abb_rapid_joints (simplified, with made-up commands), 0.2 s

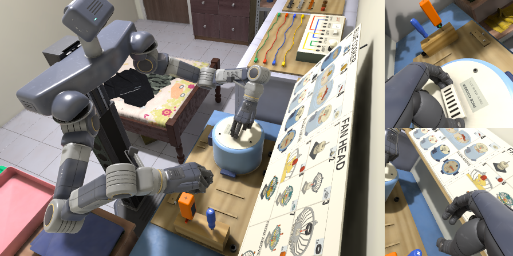R joints 62 74 -50 91 95 -77 -23, 535 -252 353, 24 25 -94, 66 66 35, 30, tips 15 24 125, 24 70 125, 6 69 125, -10 40 66, -22 39 60. L joints 27 63 -44 65 81 -105 -59, 523 144 191, -13 1 -99, 1 100 1, 60, tips 15 -10 125, 24 -85 125, 7 -85 125, -10 -42 56, -22 -42 51. Torso joints 592. Base. Camera 758 -603 1003, -37 60 -71, 90 42 -10
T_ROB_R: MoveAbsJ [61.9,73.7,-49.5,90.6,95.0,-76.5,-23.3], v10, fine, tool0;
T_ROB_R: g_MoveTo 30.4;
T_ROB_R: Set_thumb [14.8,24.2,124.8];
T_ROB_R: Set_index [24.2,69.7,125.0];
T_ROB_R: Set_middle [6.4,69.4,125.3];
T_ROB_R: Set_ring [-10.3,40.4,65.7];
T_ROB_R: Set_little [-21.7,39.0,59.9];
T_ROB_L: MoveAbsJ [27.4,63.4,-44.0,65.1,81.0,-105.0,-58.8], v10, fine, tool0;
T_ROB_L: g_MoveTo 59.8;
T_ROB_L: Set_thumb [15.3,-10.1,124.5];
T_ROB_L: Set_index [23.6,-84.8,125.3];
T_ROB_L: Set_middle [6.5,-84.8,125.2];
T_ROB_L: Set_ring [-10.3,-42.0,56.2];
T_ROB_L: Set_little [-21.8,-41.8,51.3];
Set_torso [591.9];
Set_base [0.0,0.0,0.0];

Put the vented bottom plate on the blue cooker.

T_ROB_R: Set_thumb [14.7,24.3,124.8];
T_ROB_R: Set_index [24.1,69.8,125.0];
T_ROB_R: Set_middle [6.4,69.5,125.3];
T_ROB_R: Set_ring [-10.3,40.3,65.7];
T_ROB_R: Set_little [-21.4,39.1,59.8];
T_ROB_L: g_MoveTo 45.8;
T_ROB_L: Set_thumb [15.3,-20.1,123.5];
T_ROB_L: Set_index [23.1,-79.3,125.3];
T_ROB_L: Set_middle [6.5,-79.4,124.7];
T_ROB_L: Set_ring [-10.5,-42.3,56.0];
T_ROB_L: Set_little [-21.3,-41.5,51.4];
Set_base [-0.1,-0.1,0.0];
